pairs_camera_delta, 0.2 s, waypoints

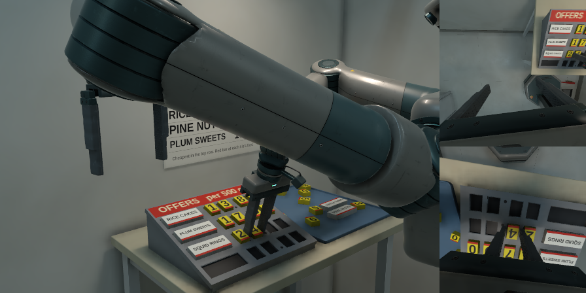R 93 219 1119, -17 88 43, -79 14 -60, 39. L -160 24 759, 2 98 20, 68 -16 72, 128. Base. Camera 510, -2 -98 -20

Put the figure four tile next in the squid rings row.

R: position x=+0 y=+1 z=+0 rotation rx=+0.0 ry=-0.5 rz=-0.2 grip=+5 | L: position x=+0 y=+0 z=+0 rotation rx=+0.0 ry=+0.0 rz=+0.1
